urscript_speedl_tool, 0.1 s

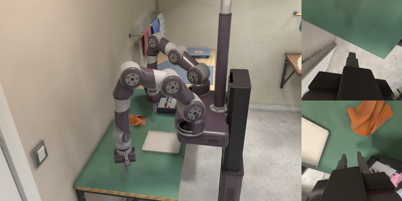R -35 922 1608, -1 100 6, -47 -5 88, 34. L -164 883 972, -1 100 9, 100 0 7, 0. Base. Camera 1040, -3 47 88, 100 6 0

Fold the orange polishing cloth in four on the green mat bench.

speedl(in_tool([0.093, 0.035, 0.052, 0.06, 0.01, -0.65]), a=5) # right
rq_move(163) # right
speedl(in_tool([0.000, 0.000, 0.000, 0.00, 0.00, 0.00]), a=5) # left
rq_move(255) # left
set_base([0.000, 0.000, 0.00])
